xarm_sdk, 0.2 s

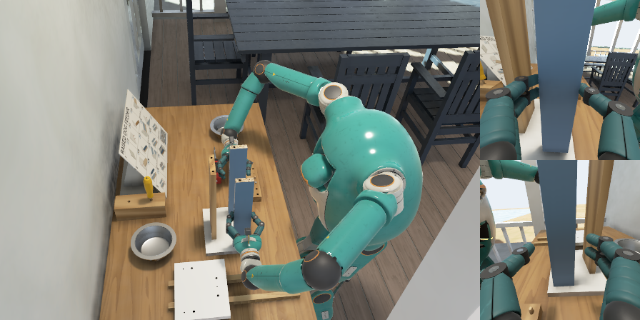R 405 -143 173, 1 100 0, 100 -1 0, 80, tips 0 -49 146, 12 48 147, -12 47 147. L 408 82 189, 0 -100 0, -100 0 1, 53, tips 0 34 145, 12 -36 146, -12 -36 146. Base. Camera 576 954 1283, -12 -72 -68, -99 13 4
right.set_servo_cartesian([404.7, -143.2, 172.5, -33.2, -89.7, -57.2])
right.set_gripper_position(536)
right.move_thumb(0.0, -49.0, 145.8)
right.move_index(11.5, 48.0, 146.9)
right.move_middle(-11.5, 47.5, 146.8)
left.set_servo_cartesian([408.0, 82.3, 188.6, 97.9, -89.7, -8.1])
left.set_gripper_position(357)
left.move_thumb(0.0, 34.2, 144.6)
left.move_index(11.5, -35.8, 146.2)
left.move_middle(-11.5, -35.9, 146.1)
base.move(0.0, 0.0, 0.0)

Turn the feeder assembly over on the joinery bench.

right.set_servo_cartesian([405.3, -139.7, 174.5, -35.2, -89.7, -55.3])
right.set_gripper_position(540)
right.move_thumb(0.0, -48.8, 145.6)
right.move_index(11.5, 48.3, 146.9)
right.move_middle(-11.5, 47.8, 146.8)
left.set_servo_cartesian([408.2, 82.0, 187.2, 112.0, -89.4, -22.2])
left.set_gripper_position(256)
left.move_thumb(0.0, -5.7, 127.7)
left.move_index(11.5, -2.0, 135.4)
left.move_middle(-11.5, -2.7, 136.2)
base.move(0.0, -0.1, 0.0)
